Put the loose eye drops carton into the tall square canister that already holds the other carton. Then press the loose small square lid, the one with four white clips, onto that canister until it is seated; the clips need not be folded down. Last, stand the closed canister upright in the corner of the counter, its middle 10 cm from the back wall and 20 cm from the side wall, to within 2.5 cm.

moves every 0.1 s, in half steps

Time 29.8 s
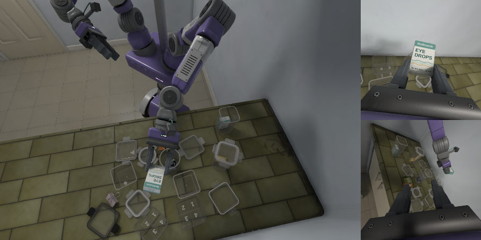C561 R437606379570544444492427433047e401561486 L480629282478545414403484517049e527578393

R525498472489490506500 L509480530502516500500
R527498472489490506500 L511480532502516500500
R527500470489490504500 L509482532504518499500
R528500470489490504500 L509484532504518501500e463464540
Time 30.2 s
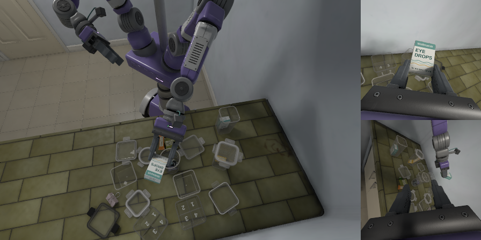C561 R443606373572543445500421438047e400561479 L482625289467547418406484529049e526571401

R530498469489490506500 L510478536504516503500e468466543
R532498469489488506500 L515482543506514501500e485476540
R532498467487488506500 L519486544506514501500e496482536
R532500467487488506500 L515490541506516501500
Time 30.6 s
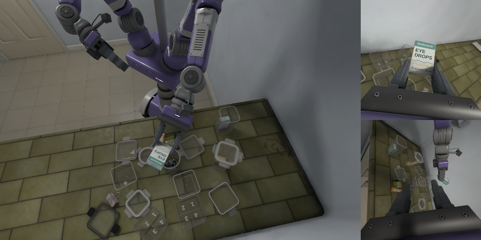C561 R449605366575541448509416446047e401563471 L485621297458549424409481538049e521566410

R533500463487488506500 L513486545506518501500
R552500444480480511500 L522482573511524504500
R575498422471472515500 L531478605517532507500
R588500414469468515500 L536480620521534508500
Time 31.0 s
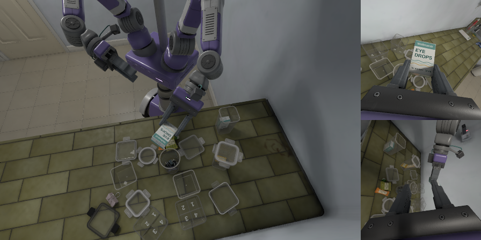C561 R462605353580540455524410463047e403568456 L490617315443553438419475553049e522562420

R586502415471470515500 L534484620521532506500
R575508430476478510500 L529486604519528505500
R564512448485488505500 L523488587517524505500
R548514468491494503500 L518492562511518504500
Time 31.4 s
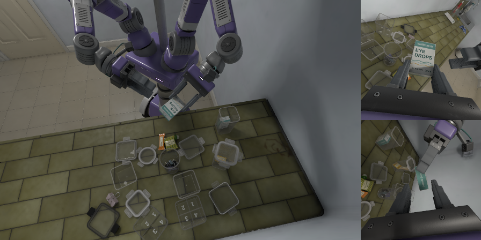C561 R477607340583540461534408480047e411578437 L496615336431558457431464563049e520560431

R534512481 L511494541508512503500
R516508491 L505498519
L501498506502502500500
L500500500
